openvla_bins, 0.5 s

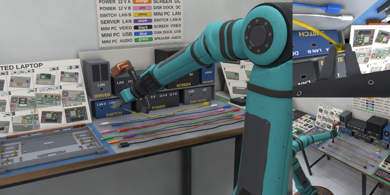R -116 30 1227, -64 44 63, -59 24 -77, 14. Camera 415, -4 -97 -24

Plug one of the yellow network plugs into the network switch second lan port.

137 127 143 128 178 142 0
